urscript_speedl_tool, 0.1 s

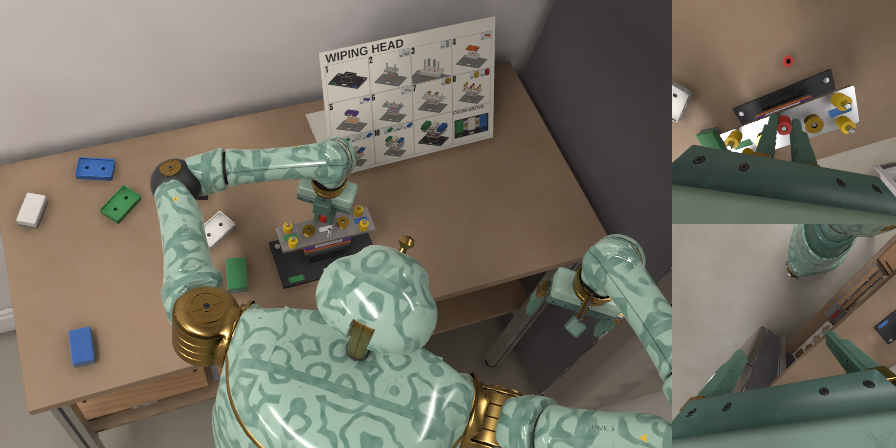R 508 1198 528, 0 100 0, -95 0 30, 110. L 105 1392 824, 1 100 1, 96 -1 -28, 18. Base. Camera 1506, 8 86 50, 100 -9 0

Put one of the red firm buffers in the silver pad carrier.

speedl(in_tool([0.000, 0.000, 0.000, 0.00, 0.00, 0.00]), a=5) # right
rq_move(0) # right
speedl(in_tool([0.001, -0.001, 0.030, 0.00, 0.00, 0.00]), a=5) # left
rq_move(220) # left
set_base([0.000, 0.000, 0.00])
